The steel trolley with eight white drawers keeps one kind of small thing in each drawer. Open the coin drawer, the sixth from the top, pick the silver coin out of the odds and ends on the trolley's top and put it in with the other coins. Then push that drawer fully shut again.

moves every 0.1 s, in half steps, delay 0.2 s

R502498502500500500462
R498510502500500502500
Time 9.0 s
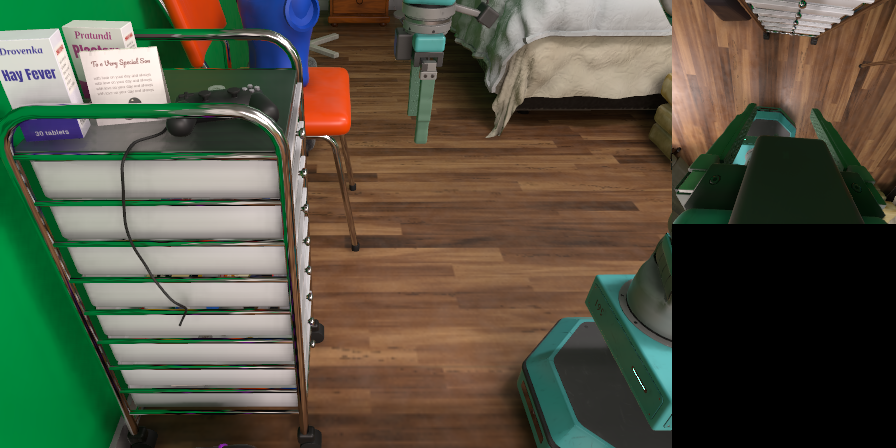C538 R528589424500600500499500600080e586521411

R494530503499500508500
R488556504500500514500
R487580506500500518500
R483592508499500522500
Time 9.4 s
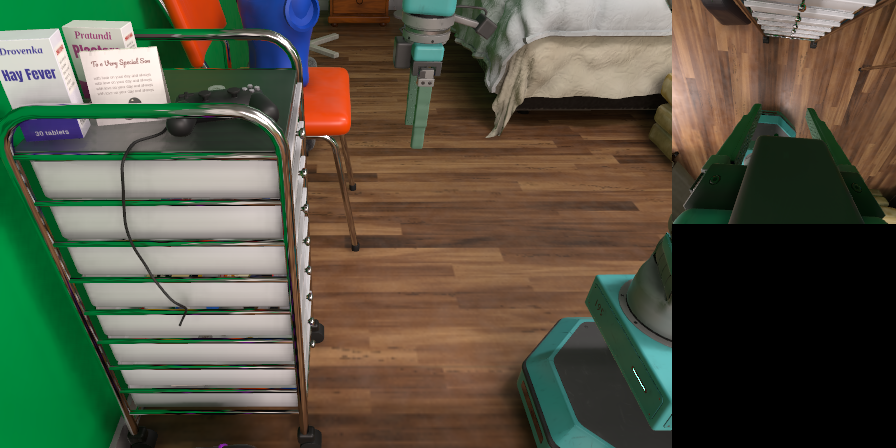C538 R527593424497600500499500600066e587522411

R481598509499500524500
R481602509501500526500
R479602509501500526500
R481600509501500526500
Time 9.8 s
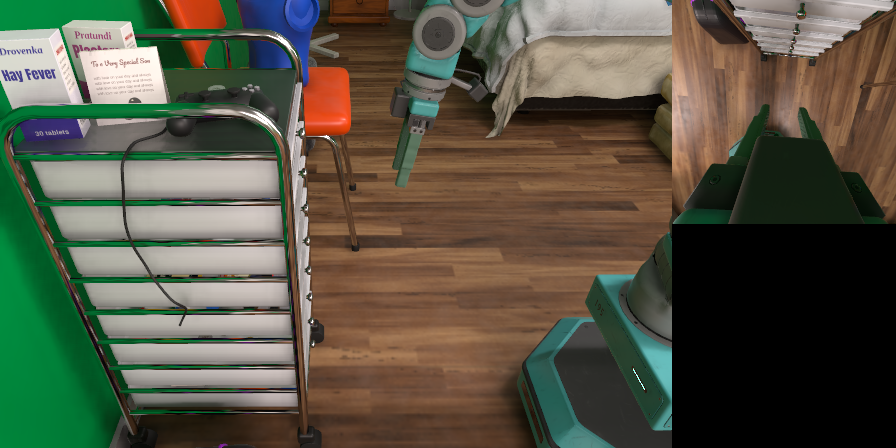C538 R522616426481598499499501600042e591526412

R481600509501500526500
R481600507499500526500
R477600507499500526500
R471598508501500524500
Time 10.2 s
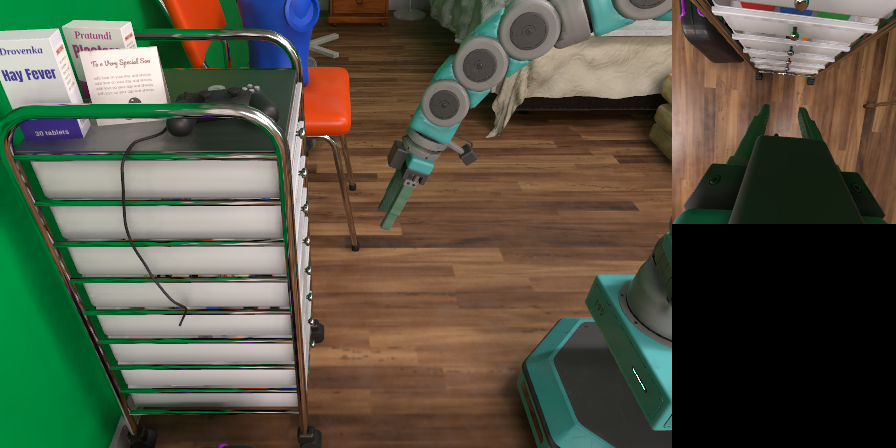C538 R517639428463593500499500600042e591535417

R466596504501500520500
R458594505500500518500
R454594504500500516500
R448586503502500512500
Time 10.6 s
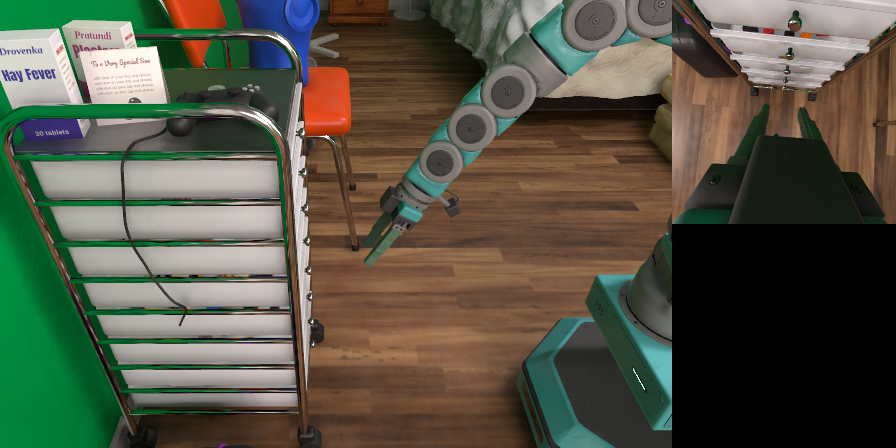C538 R510661429449586499499501600042e584549427

R444576501501500510500
R450560503
R464540501
R478522499
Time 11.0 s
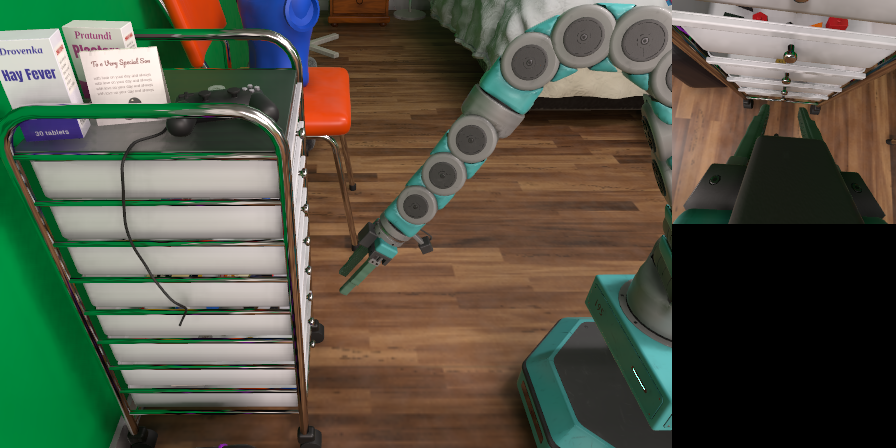C538 R498679430443582499499501600042e569566434

hold
hold
hold
R498500500
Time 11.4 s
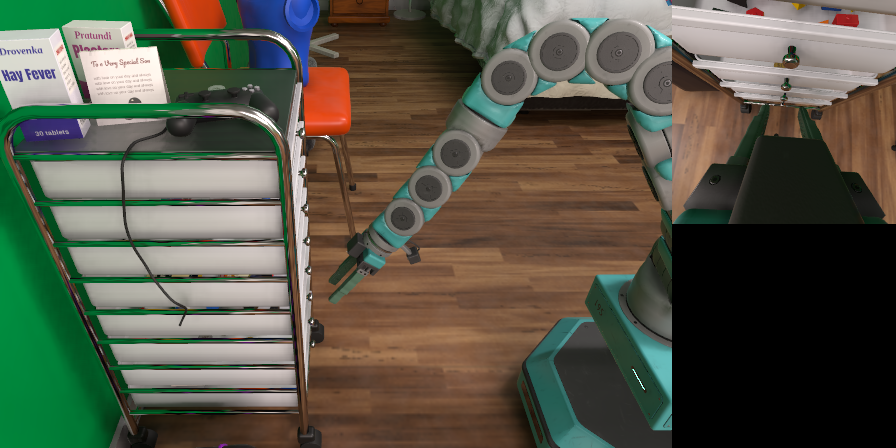C538 R494684430443582499499500600042e564572434

R486504500
R472510502500502502500
R462516501
R458518500
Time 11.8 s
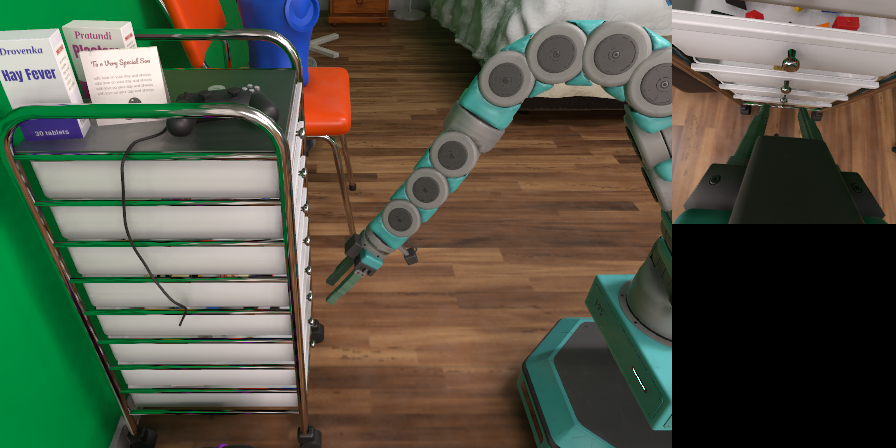C538 R493684430443582499499500600042e563573434

R464516501
R474512499
R486506500
hold
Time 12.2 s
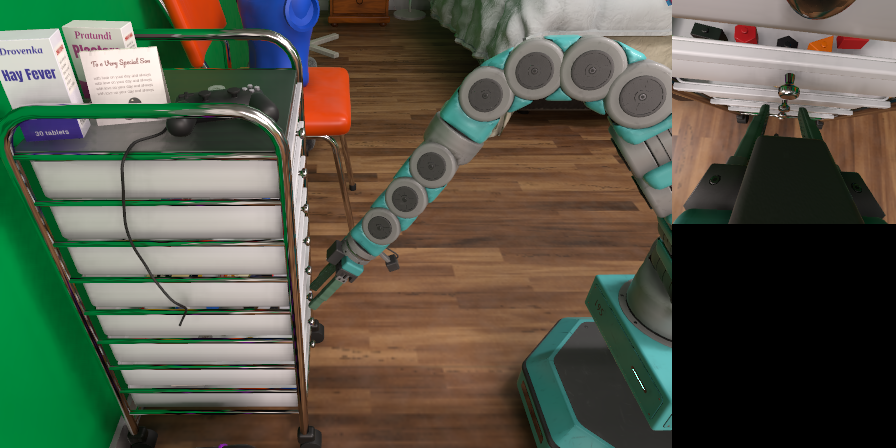C538 R484688430442582500499500600042e556578433

hold
R502498500500500500460
R502498500500500500460
R500498500500500500460
hold
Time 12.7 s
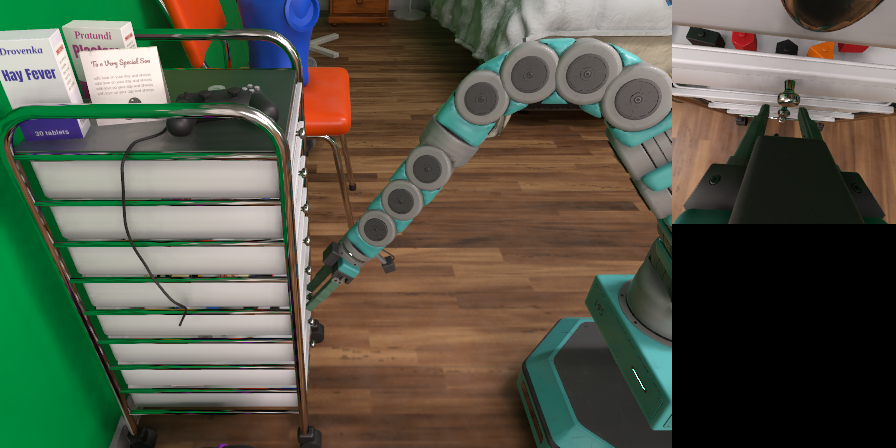C538 R482689430442582500500500600042e554579433

R502498500500500500464
R502498500
hold
hold
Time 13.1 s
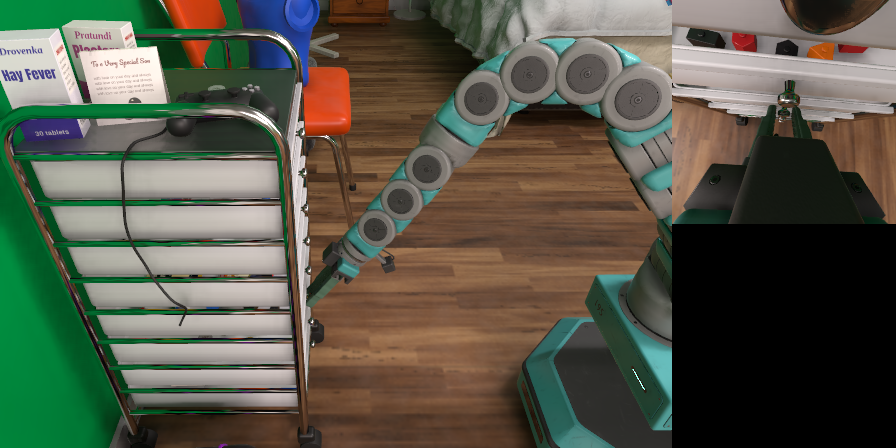C538 R482689430442582500500500600023e554579432

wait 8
R514498500
R530498500500500498500
R546498500501500494500
R557498501501500492500
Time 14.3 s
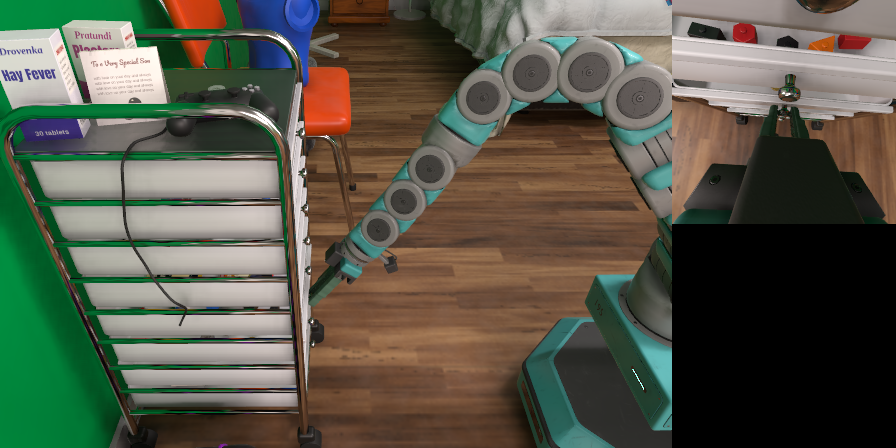C538 R485689430442582500500500600017e555579433

R566498499499500492500
R573498501499500492500
R573498501499500490500
R575498500499500490500
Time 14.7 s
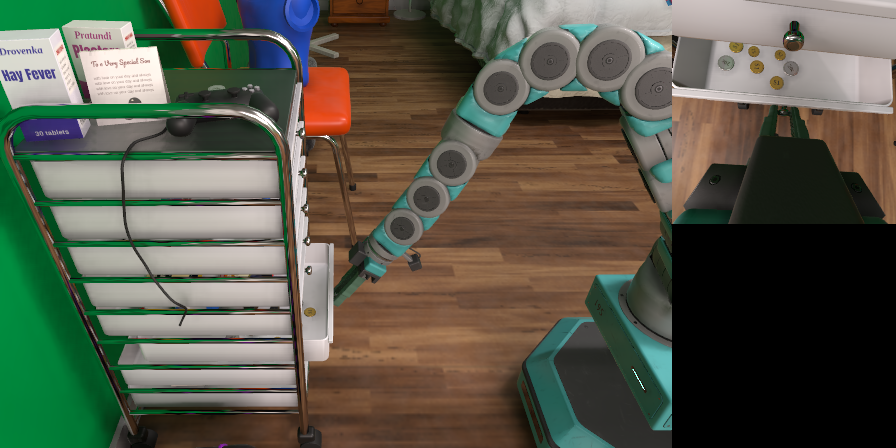C538 R498689430446584500500499600017e561575433

R575498500499500490500
R575498500499500490500
R566498499499500492500
R557498501499500492500
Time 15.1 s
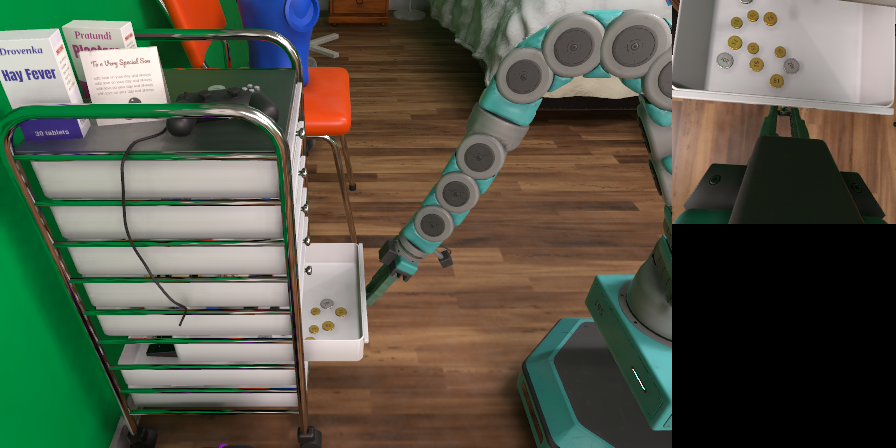C538 R514689430451587500500500600017e569571434

R544498500
R530498500499500496500
R514498500
R504498499500500498500
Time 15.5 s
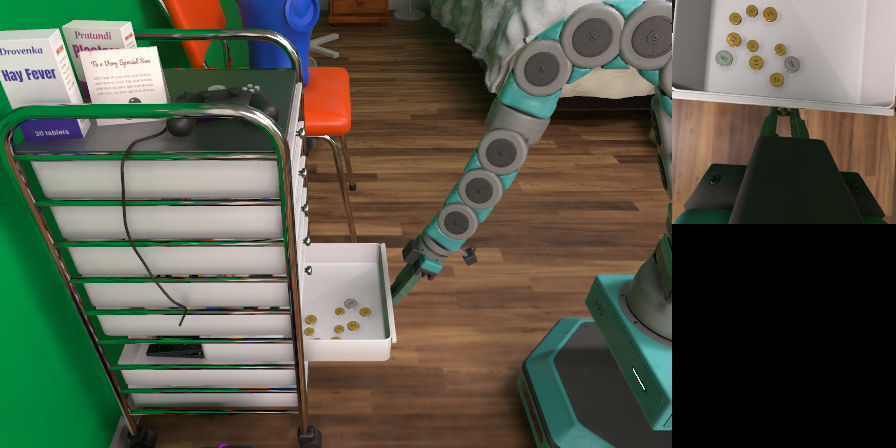C538 R525689430454589500500500600017e575569435

hold
hold
R500498500500500500513
hold
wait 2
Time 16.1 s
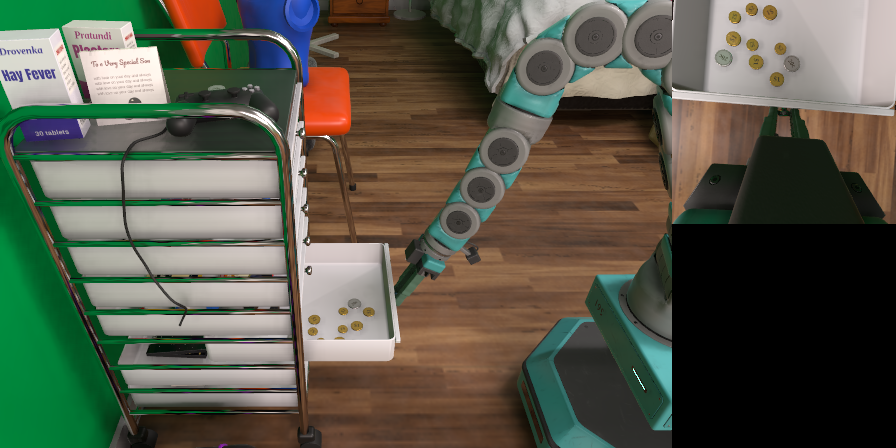C538 R527689430456590500500500600017e576568434

hold
hold
R506488499500500500507
R512470500
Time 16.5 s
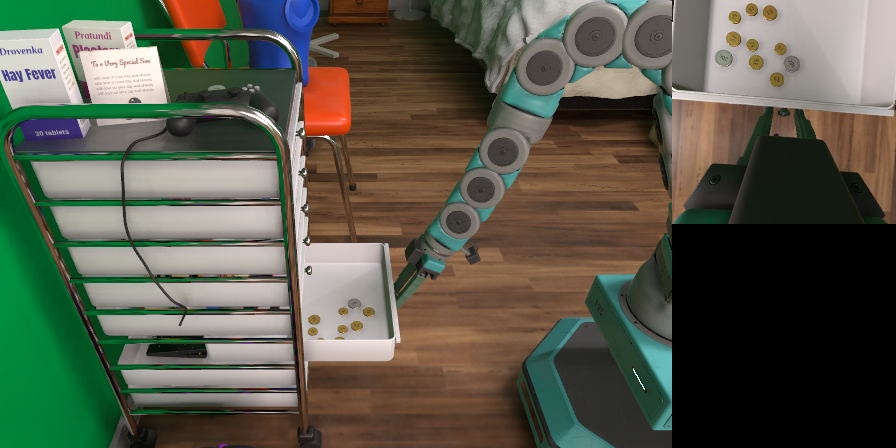C538 R527689430456590500500500600030e576568434

R518450502
R521430503
R503416510
R476414517500500500500
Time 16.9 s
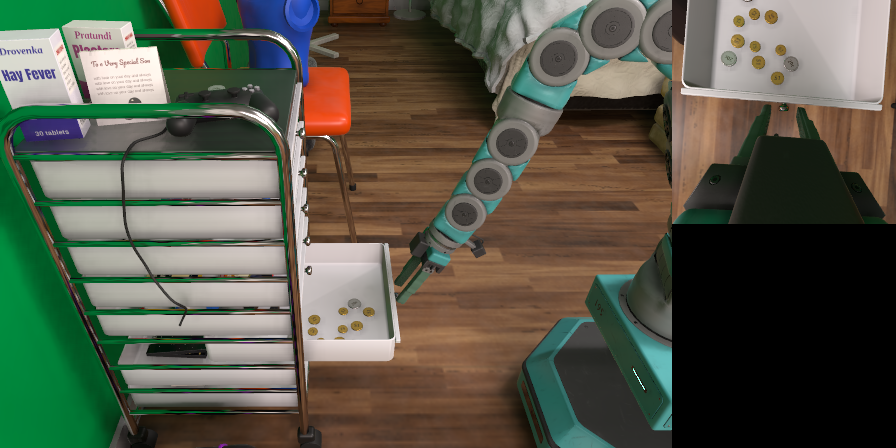C538 R529683430456590500500500600037e581563433

R451412527500500502500
R441414528
R435416529500500502500
R437418528499500504500
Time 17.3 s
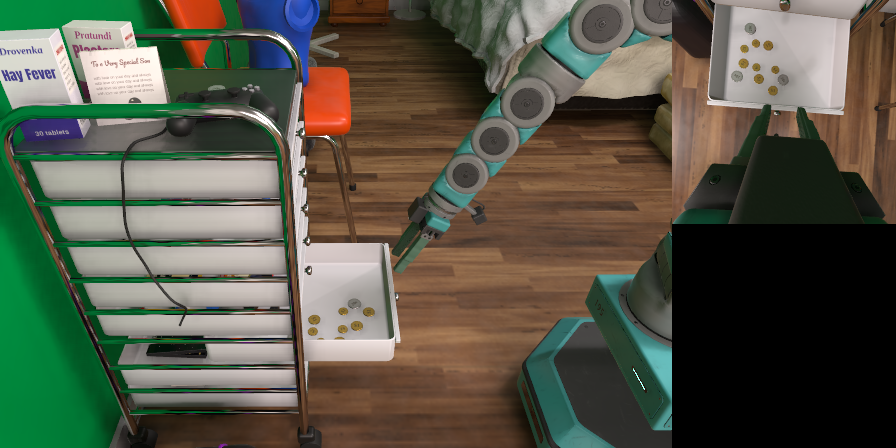C538 R525664433455589501500499600037e589550430

R443414528
R447408527501498504500e496468497
R453404524501498506500
R461400523
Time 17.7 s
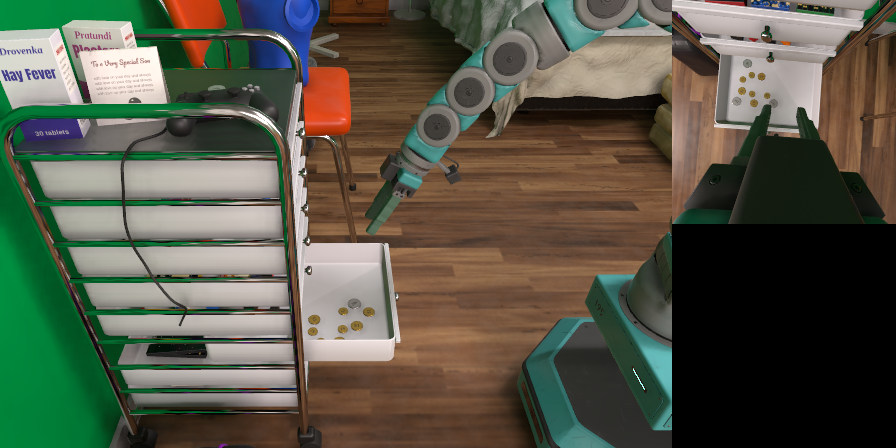C538 R511646440454589500500500600037e588543431

R467396523501500506500
R475396521501498506500
R482394518499498506500
R488392518499498508500
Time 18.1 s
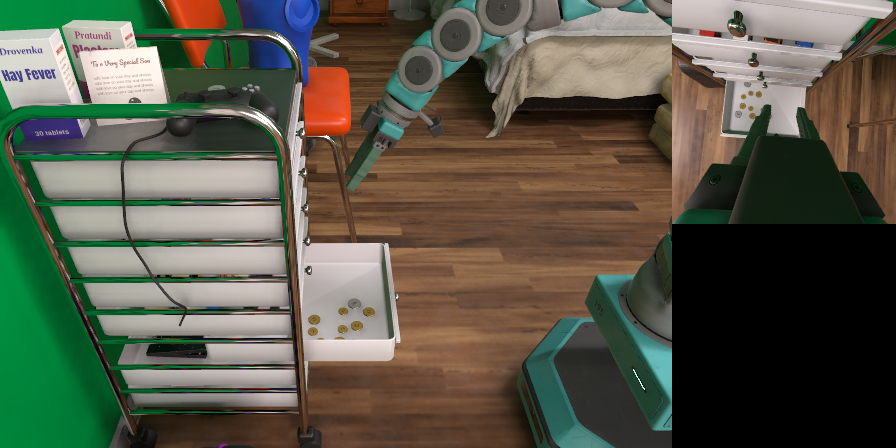C538 R502624445451587500499500600037e589535430

R492392517501498508500
R492390515501496508500
R483394512499494508500
R469398510497492510500
